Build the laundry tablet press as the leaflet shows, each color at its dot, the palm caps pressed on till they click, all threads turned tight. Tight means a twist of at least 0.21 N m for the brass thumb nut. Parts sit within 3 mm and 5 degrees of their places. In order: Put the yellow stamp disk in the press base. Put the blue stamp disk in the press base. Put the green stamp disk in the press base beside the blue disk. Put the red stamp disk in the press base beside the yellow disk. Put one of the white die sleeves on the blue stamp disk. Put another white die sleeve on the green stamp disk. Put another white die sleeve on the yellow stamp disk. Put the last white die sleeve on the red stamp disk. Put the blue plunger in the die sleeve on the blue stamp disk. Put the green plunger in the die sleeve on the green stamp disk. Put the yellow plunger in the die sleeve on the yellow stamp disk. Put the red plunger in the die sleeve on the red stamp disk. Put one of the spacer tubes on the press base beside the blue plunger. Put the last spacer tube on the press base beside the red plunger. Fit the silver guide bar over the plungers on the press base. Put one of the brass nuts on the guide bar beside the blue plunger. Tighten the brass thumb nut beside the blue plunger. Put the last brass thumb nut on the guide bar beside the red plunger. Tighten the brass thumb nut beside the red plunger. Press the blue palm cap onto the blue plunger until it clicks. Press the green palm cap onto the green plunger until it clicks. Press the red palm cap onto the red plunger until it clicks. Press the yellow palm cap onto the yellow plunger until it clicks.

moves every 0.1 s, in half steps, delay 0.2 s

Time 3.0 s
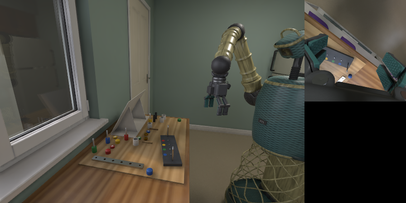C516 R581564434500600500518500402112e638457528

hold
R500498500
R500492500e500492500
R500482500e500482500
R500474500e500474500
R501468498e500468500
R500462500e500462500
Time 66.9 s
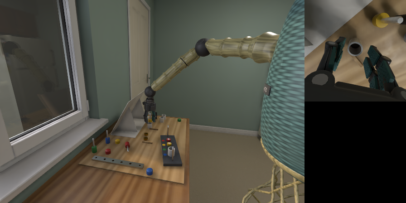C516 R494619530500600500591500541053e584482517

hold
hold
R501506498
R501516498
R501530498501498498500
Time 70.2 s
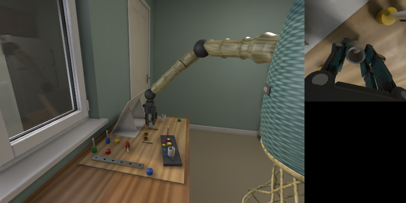C516 R495620523500600500591500542036e583480516

R507488388500516500500
R508494389498516499500
R517498390498516499500e464470475
R523496392500518500500e467468475
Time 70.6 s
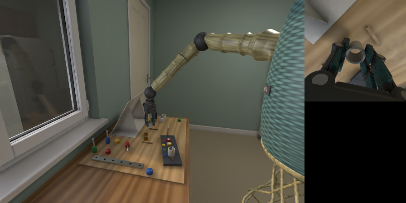C516 R495616503499600501594500533036e577470512

R534496395500518500500e471466475
R544496397498518499500e472462473
R554496404498518499500e475466476
R562496409501518498500e479470478
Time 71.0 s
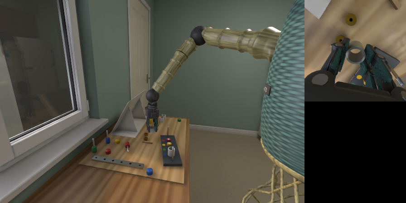C516 R501616480499600501598501520036e571462506

R569498414501518498500e482474480
R572500416498516499500e486484485
R571504422498512499500e488496489
R561508433500508500500e489508495
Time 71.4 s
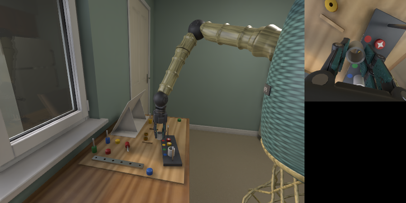C516 R515615461499600501600501507036e566457502

R543514452
R524516473498502499500
R511512488
hold
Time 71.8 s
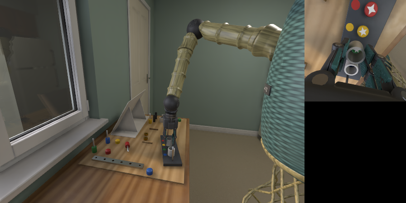C516 R526617448499600501600501502036e564459501

hold
hold
hold
hold
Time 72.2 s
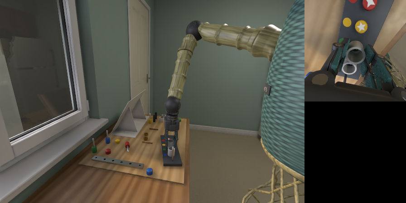C516 R527618447500600501600500502036e564460501

R500500500
hold
R500500500
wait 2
R498502499
R498506499
R499508497
R501508498
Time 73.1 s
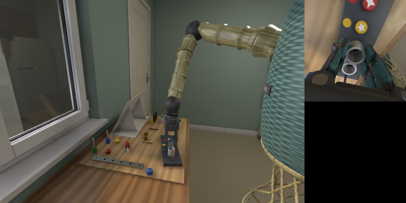C516 R527619448500600501600500502036e564460501

R500508500
R500508500
R500510500
R498510499
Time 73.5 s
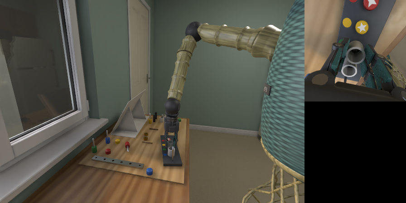C516 R527621448500600501600500502036e563462501

R498508499
R500508500
R501506498
R501502498500502500500
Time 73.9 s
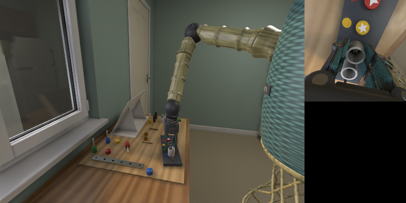C516 R526623448500600501600500502036e562464501

hold
hold
R500502500500500500517
hold
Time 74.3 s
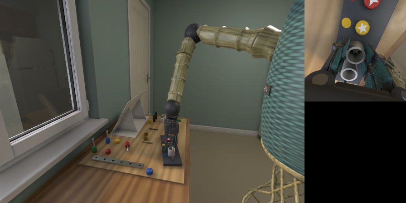C516 R526623448500600501600500501036e562464501

hold
hold
R500492500
R500478500
